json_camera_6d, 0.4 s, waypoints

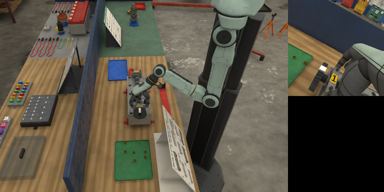R -30 59 1502, -1 86 52, -100 3 -7, 48, tips 19 9 149, 19 99 150, 8 54 76, -14 51 67. Base. Camera 1247, 2 -74 -67
{"arm": {"position": [-0.030, 0.059, 1.502], "rotation": [0.078, 0.515, -0.854, -0.997, 0.031, -0.073], "gripper": 0.048, "thumb": [0.019, 0.009, 0.149], "index": [0.019, 0.099, 0.150], "middle": [0.008, 0.054, 0.076], "ring": [-0.014, 0.051, 0.067]}, "base": [0.000, 0.000, 0.000]}

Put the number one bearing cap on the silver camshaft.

{"arm": {"position": [-0.030, 0.064, 1.506], "rotation": [0.078, 0.516, -0.853, -0.997, 0.030, -0.073], "gripper": 0.033, "thumb": [0.021, 0.029, 0.147], "index": [0.022, 0.079, 0.148], "middle": [0.008, 0.053, 0.076], "ring": [-0.014, 0.051, 0.067]}, "base": [0.000, 0.000, 0.000]}
